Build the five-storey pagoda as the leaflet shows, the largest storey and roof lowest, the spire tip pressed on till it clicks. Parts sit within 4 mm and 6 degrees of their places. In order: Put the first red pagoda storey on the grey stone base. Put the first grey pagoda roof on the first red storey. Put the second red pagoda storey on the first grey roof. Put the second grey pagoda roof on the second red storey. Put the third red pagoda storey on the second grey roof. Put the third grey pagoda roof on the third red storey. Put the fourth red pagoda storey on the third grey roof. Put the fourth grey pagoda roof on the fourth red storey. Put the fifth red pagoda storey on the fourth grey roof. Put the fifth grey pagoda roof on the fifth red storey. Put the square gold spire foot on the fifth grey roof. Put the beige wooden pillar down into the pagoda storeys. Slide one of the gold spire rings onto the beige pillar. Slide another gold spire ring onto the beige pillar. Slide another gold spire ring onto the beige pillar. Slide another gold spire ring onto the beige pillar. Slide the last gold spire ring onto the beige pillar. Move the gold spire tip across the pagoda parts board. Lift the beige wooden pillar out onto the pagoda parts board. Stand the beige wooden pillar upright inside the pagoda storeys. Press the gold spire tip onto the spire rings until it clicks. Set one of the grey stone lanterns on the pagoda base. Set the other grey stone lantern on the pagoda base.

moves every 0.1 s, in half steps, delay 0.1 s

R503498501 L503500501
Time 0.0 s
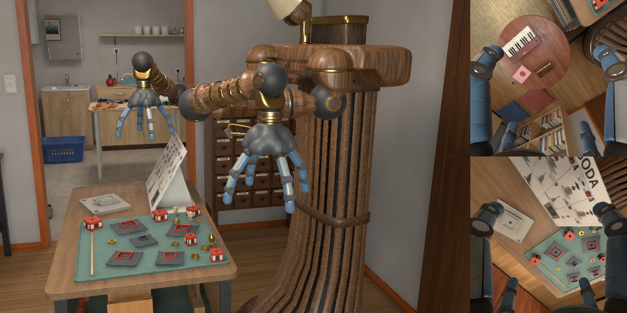C515 R408598716500600500540500408195t500390679i609500679m500609679r391500679e433571807 L521598530500600500460500591195t500610679i610500679m500390679r390500679e470555616

R502496499 L503496501
R503490498e497492495 L503490498e500494500
R504480500e498482497 L503482498e500484500
R504470500e498474497 L504474500e500476500
R504464500e497468495 L503466501e500470500
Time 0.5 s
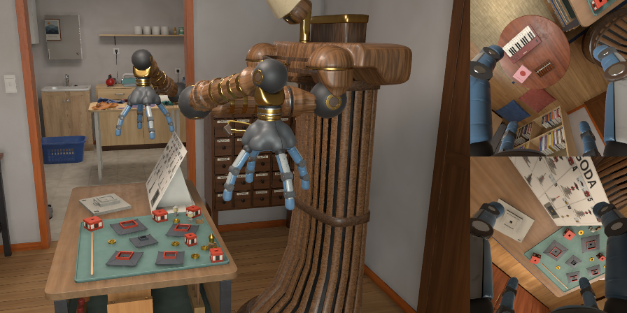C515 R408595716500600500540500408195t500390679i609500679m500609679r391500679e433569807 L521595530500600500460500592195t500610679i610500679m500390679r390500679e470553616

R502456499e496464493 L503458501e500466500
R502456499e497462495 L502458499e500464500
R504458500e497462495 L503460498e500464500
R504468500e498470497 L504468500e500470500
R502470499e498472497 L503470501e498474501
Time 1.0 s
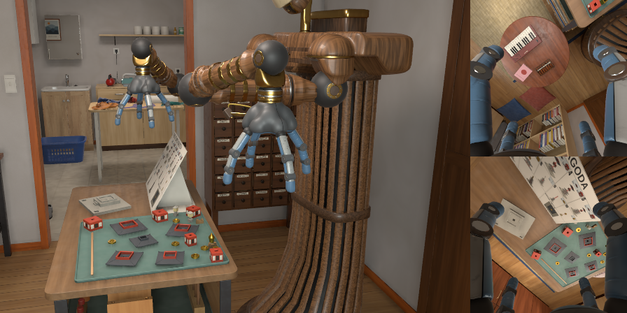C515 R408583716500600500540500408195t500390679i609500679m500609679r391500679e433557807 L521583530500600500460500592195t500610679i610500679m500390679r390500679e470541615

R502468499e500470496 L503470501e499474503
R503462501e500464496 L502464499e499466503
R504456500e498458497 L503456501e500460500
R504456500e497460495 L504458500e500462500
R504460500e497464495 L504462500e500466500
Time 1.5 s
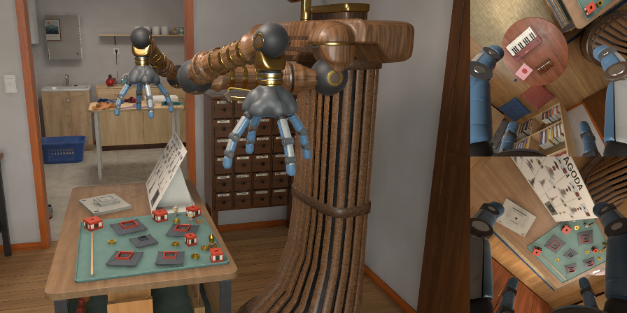C515 R408574716500600500540500408195t500390679i609500679m500609679r391500679e433549807 L521574530500600500460500592195t500610679i610500679m500390679r390500679e470533615

R502466499e497468495 L502468499e498468501
R502468499e497470495 L502470499e498472501
R502472499e500474496 L503474501e500476500
R504464500e500466496 L504466500e500470500
R504456500e498458497 L504458500e500460500
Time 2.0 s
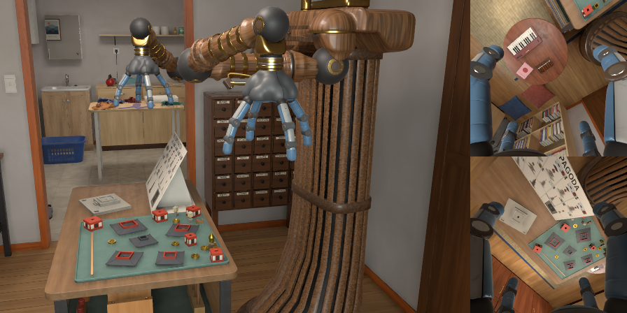C515 R408565716500600500540500408195t500390679i609500679m500609679r391500679e433540807 L521565530500600500460500592195t500610679i610500679m500390679r390500679e470524615

R504456500e497460495 L504458500e500462500
R504460500e497464495 L503462501e498466501
R502462499e497466495 L502462499e500468500
R502466499e497468495 L502466499e500470500
R504470500e498472497 L504472500e500472500
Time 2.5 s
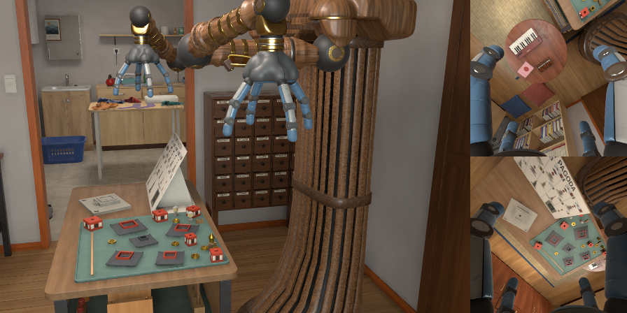C515 R408554716500600500540500408195t500390679i609500679m500609679r391500679e433529807 L521554530500600500460500592195t500610679i610500679m500390679r390500679e470513615

R504470500e500472496 L504472500e498474501
R503462501e499464494 L504462500e500468500
R504456500e497458495 L504456500e498460501
R504462500e497464495 L504466500e499466503
R504466500e497470495 L502470499e498470501
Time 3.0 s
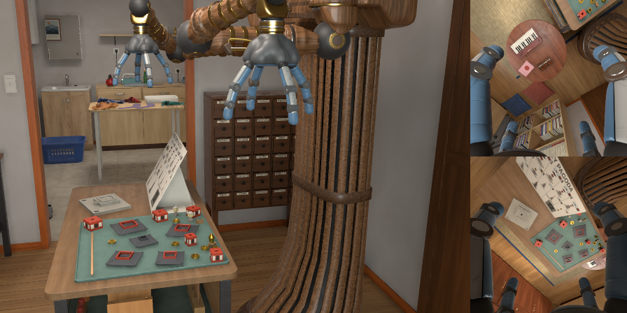C515 R408545716500600500540500408195t500390679i609500679m500609679r391500679e433520807 L521545530500600500460500591195t500610679i610500679m500390679r390500679e470503615

R502468499e499470494 L502470499e498474501
R502462499e499464494 L502462499e500468500
R504456500e497458495 L504458500e498460501
R504460500e497462495 L504462500e499464503
R504468500e498468497 L504468500e499472503
